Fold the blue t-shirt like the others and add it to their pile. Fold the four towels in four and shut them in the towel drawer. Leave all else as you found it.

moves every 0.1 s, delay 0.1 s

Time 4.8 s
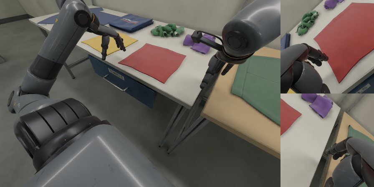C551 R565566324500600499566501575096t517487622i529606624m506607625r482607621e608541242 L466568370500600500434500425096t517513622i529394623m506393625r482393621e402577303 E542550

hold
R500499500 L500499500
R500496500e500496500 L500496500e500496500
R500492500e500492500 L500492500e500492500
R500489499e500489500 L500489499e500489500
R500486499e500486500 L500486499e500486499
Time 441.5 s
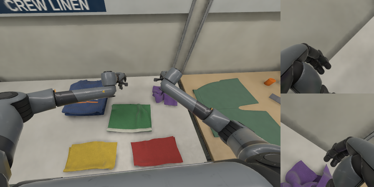C553 R541639383501599511504489599058t517509623i527584624m506584625r484584621e591602279 L469639380502599514484514402052t517488624i527419625m506419624r484419621e400570288 E495552

Re502511503 L500499500e497506500
R500499500e502512504 Le496507501
Re503514504 Le496507501
Re502514505 Le496508501
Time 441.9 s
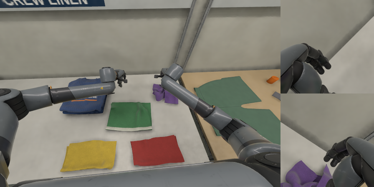C553 R541632383501599511504489599058t517509623i527584624m506584625r484584621e592600281 L469632380502599514483514402052t517488624i527419625m506419624r484419621e399565289 E495552

Re502515505 Le497509500
R500499500e502515505 Le497509500
Re501515505 Le497509500
Re501514505 Le497509500
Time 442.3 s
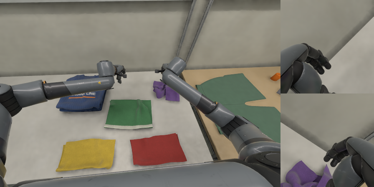C553 R541623383501599511504489599058t517509623i527584624m506584625r484584621e593598283 L469623380502599514483514402052t517488624i527419625m506419624r484419621e397561288 E495552

Re501514505 Le498508500
Re501514506 Le498509500
Re501515506 Le498510500
Re501515506 Le498510500
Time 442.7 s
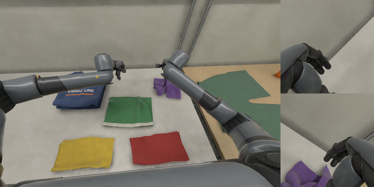C553 R541614383501599511504489599058t517509623i527584624m506584625r484584621e593596285 L469614380502599514483514402052t517488624i527419625m506419624r484419621e396556288 E495552

Re500514506 Le498509500
R500500500e500513506 Le499509500
Re500513506 Le499509500
Re500511505 Le499508500
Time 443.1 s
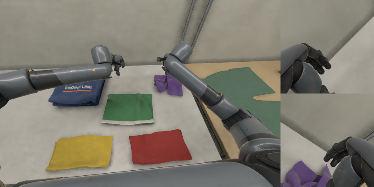C553 R541605383501599511504489599058t517509623i527584624m506584625r484584621e593593288 L469606380502599514483514402052t517488624i527419625m506419624r484419621e396551288 E495552

Re500508504 L501500500e500506500
R500500500e500506503 Le500505500
Re500505502 Le500504500
R500501499
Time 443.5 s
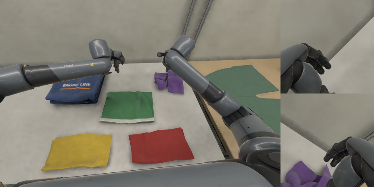C553 R541601383502599511504489599058t517509623i527584624m506584625r484584621e593591290 L469601380502599514483514402052t517488624i527419625m506419624r484419621e395549288 E495552

L500501500
hold
hold
L501500499
R501500502500499500500 L505500497
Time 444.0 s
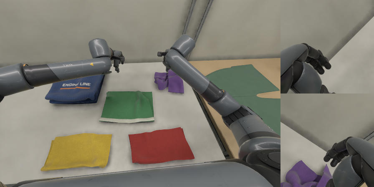C553 R541601383502599510504489599058t517509623i527584624m506584625r484584621e593591290 L469601380502599514483514402052t517488624i527419625m506419624r484419621e396549288 E495552

R502500503 L511500495500501500500
R504500505500498500500 L518500492499503500500
R505500507499496500500 L524500489499504500500
R506500508499495501500 L529501487499504500500
